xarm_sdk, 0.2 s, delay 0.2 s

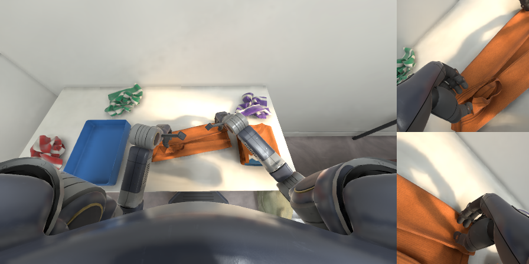R 473 -113 19, 0 0 -100, 98 18 0, 15, tips 15 31 124, 21 61 125, 4 62 125, -12 56 121, -28 58 109. L 349 141 89, -16 0 -99, -99 -1 16, 26, tips 14 -26 124, 22 -68 125, 4 -65 125, -12 -64 121, -27 -66 110. Base. Head 0 62. Camera 97 0 660, 47 0 -88, 0 -100 0
right.set_servo_cartesian([473.2, -113.0, 18.8, 179.9, 0.2, 100.5])
right.set_gripper_position(137)
right.move_thumb(15.3, 31.0, 124.2)
right.move_index(20.9, 61.2, 125.2)
right.move_middle(4.0, 61.6, 124.9)
right.move_ring(-12.2, 56.3, 121.3)
right.move_little(-27.9, 58.2, 109.2)
left.set_servo_cartesian([348.6, 141.3, 88.6, 171.1, 0.0, -89.5])
left.set_gripper_position(228)
left.move_thumb(14.1, -25.9, 123.6)
left.move_index(21.7, -67.9, 125.5)
left.move_middle(3.8, -65.3, 124.9)
left.move_ring(-12.1, -64.0, 121.0)
left.move_little(-27.4, -66.3, 109.6)
base.move(0.0, 0.0, 0.0)
head.move(-0.1, 61.9)

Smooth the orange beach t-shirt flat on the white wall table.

right.set_servo_cartesian([473.1, -113.2, 17.9, 180.0, 0.2, 100.5])
right.set_gripper_position(144)
right.move_thumb(15.3, 30.6, 124.3)
right.move_index(21.0, 62.0, 125.3)
right.move_middle(4.0, 61.8, 125.1)
right.move_ring(-12.2, 56.2, 121.3)
right.move_little(-27.5, 58.9, 109.2)
left.set_servo_cartesian([334.8, 128.6, 71.9, 176.6, 0.0, -89.5])
left.set_gripper_position(248)
left.move_thumb(15.1, -24.8, 123.8)
left.move_index(20.7, -68.1, 125.6)
left.move_middle(3.8, -68.1, 125.5)
left.move_ring(-12.6, -68.7, 121.5)
left.move_little(-27.6, -70.5, 109.6)
base.move(0.0, -0.1, 0.0)
